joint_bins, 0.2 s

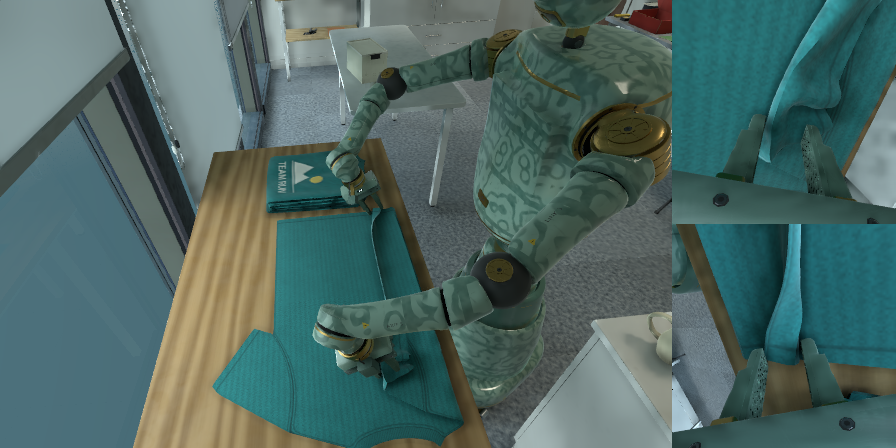R joints 77 26 -106 74 -108 97 -75, 408 -167 833, -47 0 -88, 88 1 -47, 31. L joints 66 31 -74 40 120 -123 -39, 477 365 835, -47 0 -88, -88 -1 47, 33. Torso joints 373. Base. Camera 589 743 1617, -5 -74 -68, -99 10 -4

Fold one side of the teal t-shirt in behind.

130 132 130 137 121 118 139 81 127 134 130 140 119 141 126 77 128 128 128 128
